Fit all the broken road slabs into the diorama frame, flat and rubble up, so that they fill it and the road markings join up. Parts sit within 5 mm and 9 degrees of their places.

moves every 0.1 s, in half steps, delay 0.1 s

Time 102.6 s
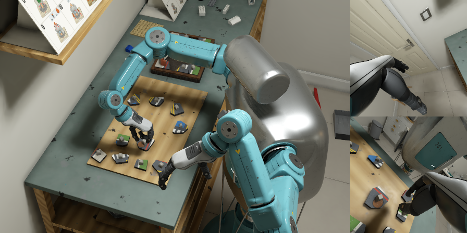C546 R475857552500600500599500487013t515527624i515567625m507544574e486789603 L511763442500600500598500519096t515512623i521394624m504394625e565767406

R498542462500482500500
R499532485499492503500
hold
hold
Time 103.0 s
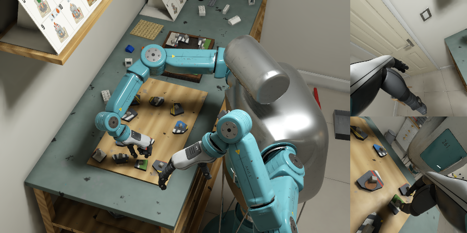C546 R474865545500600500600500500013t515527624i515567625m507544574e485793595 L511763442500600500598500519096t515512623i521394624m504394625e565767407

hold
hold
R498514501500502500500
R500528500
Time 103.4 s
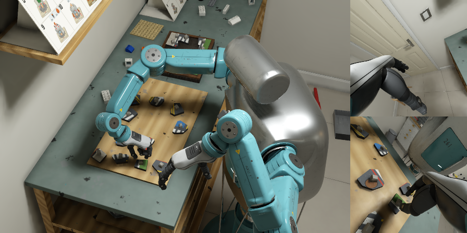C546 R474866545500600500600500500013t515527624i515567625m507544574e485794596 L511763442500600500598500519096t515512623i521394624m504394625e565767406

R500532500t500501500i500499500m500500499
R500526500t500502500i500498500m499500500
R500518500t500501500i500499500m500500499
R500512500t500501500i500499500m500500499
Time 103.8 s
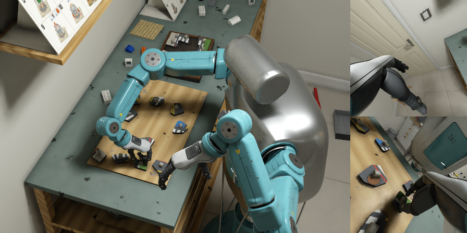C546 R474872545500600500600500499011t515528624i515565625m506544574e485797595 L511763442500600500598500519096t515512623i521394624m504394625e565767406

Ri500499500m500499500
Rm500500499
Rt500501500i500498500m500500501
Rt500504500i500495500
hold
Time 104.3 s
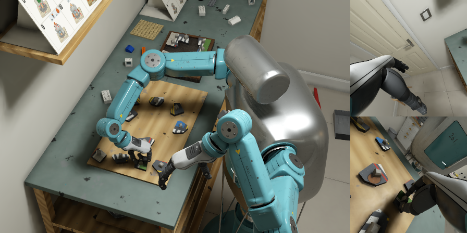C546 R474872545500600500600500499008t515530624i515563625m506543574e485798594 L511763442500600500598500519096t515512623i521394624m504394625e565767406

Rt500504500i501495500
Rt500499500i500499500
Rt500500499i500498500m500500499
R500498500i500499499m500500498
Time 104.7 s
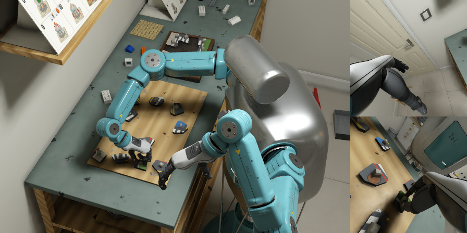C546 R474872545500600500600500499006t515531624i515561626m506544574e485797594 L511763442500600500598500519096t515512623i521394624m504394625e565767406

R500484500t500503500i500498499e499484498
R502462499
R502436499m500500499
R500420500t500502500
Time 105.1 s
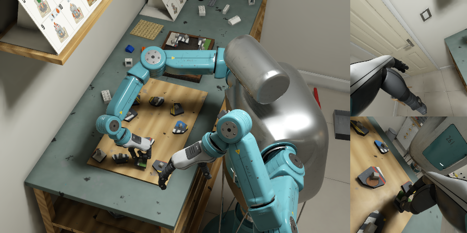C546 R474864545499600500600501499006t515531624i516560625m506544572e485792596 L511763442500600500598500519096t515512623i521394624m504394625e565767406

R500422500
R500440500
R500466500
hold
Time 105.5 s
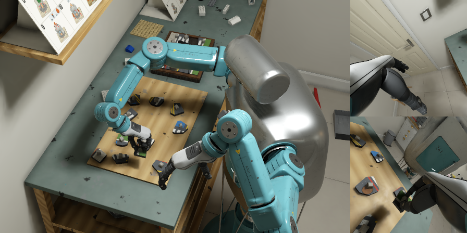C546 R474851545500600500600500499006t515531625i516560625m506544572e486785598 L511763442500600500598500519096t515512623i521394624m504394625e565767406

hold
hold
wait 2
B498497500
B495491500
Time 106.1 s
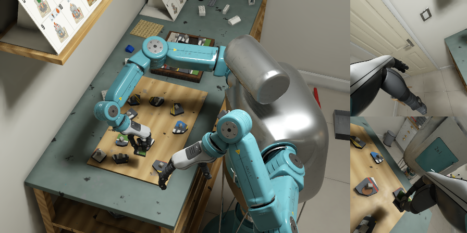C546 R474851545500600500600500499006t515531625i516560625m506544572e486785598 L511763442500600500598500519096t515512623i521394624m504394625e565767407

B489483501
B484474501
B479465501
B475458502
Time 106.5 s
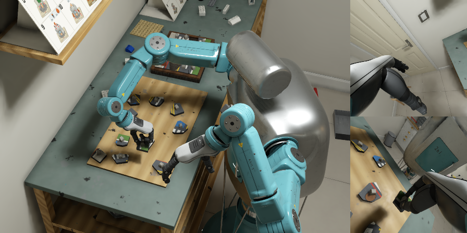C546 R479851557500600500600500500005t515531625i516560625m506544572e490785610 L516763454500600500598500520096t515512623i521394624m504394625e570767419

B471453502
B469449502
B467447502
B466446502
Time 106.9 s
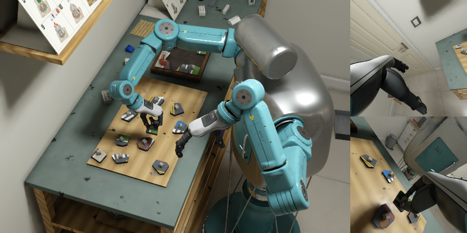C546 R487851578500600500600500500005t515531625i516560625m506544572e499785634 L525763475500600500598500520096t515512623i521394624m504394625e580767444

B467446502
B468447502
B470451502
B473456502
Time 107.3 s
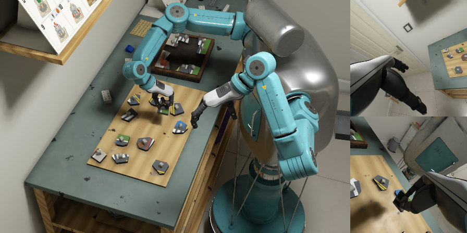C546 R496852604500600500600500501005t515531625i516560625m506544572e508785660 L535763502500600500598500521096t515512623i521394624m504394625e590767470

B477462501
B481469501
B486477501
B491486501
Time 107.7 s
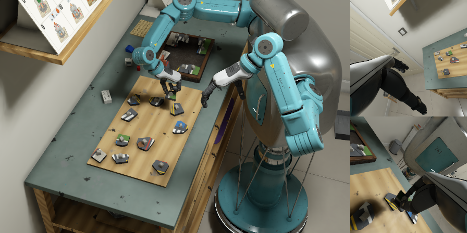C546 R503851622500600500600500501005t515531625i516560625m506544572e514785675 L542763520500600500598500521096t515512623i521394624m504394625e596767486

hold
hold
hold
hold
